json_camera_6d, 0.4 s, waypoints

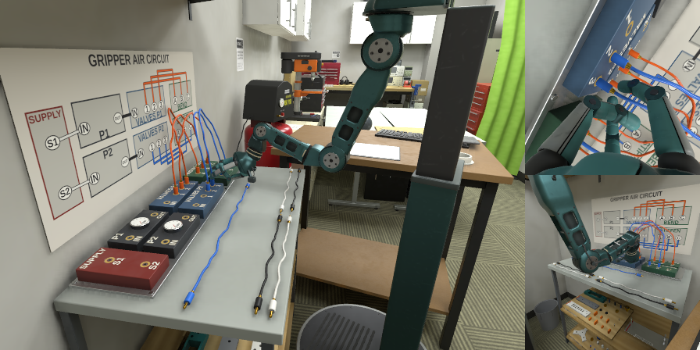R -173 7 1134, -90 44 0, -41 -85 -32, 27, tips 0 29 107, 16 9 153, -16 9 152. Base. Camera 1350, 0 -93 -36
{"arm": {"position": [-0.173, 0.007, 1.134], "rotation": [0.139, 0.292, -0.946, -0.413, -0.851, -0.323], "gripper": 0.027, "thumb": [0.000, 0.029, 0.107], "index": [0.016, 0.009, 0.153], "middle": [-0.016, 0.009, 0.152]}, "base": [0.000, 0.000, 0.000]}

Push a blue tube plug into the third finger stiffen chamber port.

{"arm": {"position": [-0.119, -0.003, 1.142], "rotation": [0.357, 0.523, -0.774, -0.544, -0.558, -0.627], "gripper": 0.027, "thumb": [0.000, 0.029, 0.106], "index": [0.016, 0.009, 0.153], "middle": [-0.016, 0.009, 0.152]}, "base": [0.000, 0.000, 0.000]}
